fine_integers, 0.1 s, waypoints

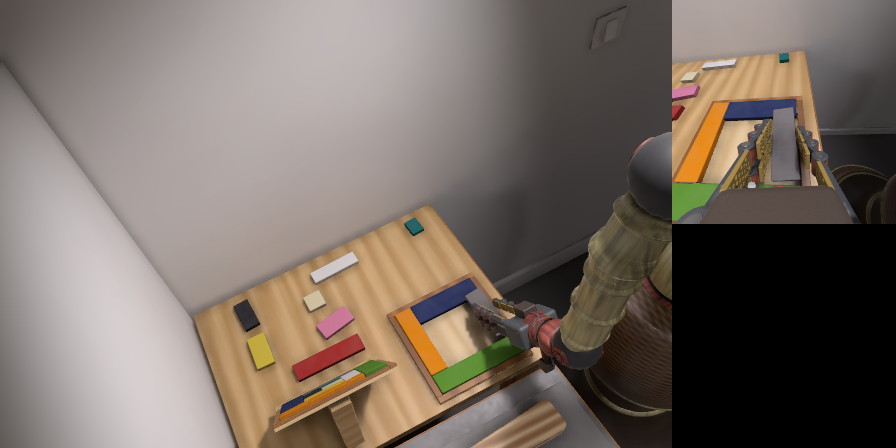R 400 -122 61, 18 -74 -65, -98 -18 -7, 38. Base. Camera 760 414 1239, -8 -61 -79, -94 31 -14
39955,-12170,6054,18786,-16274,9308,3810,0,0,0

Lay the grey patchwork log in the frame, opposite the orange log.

39722,-11438,5731,18374,-16730,9062,3016,38,-47,-12
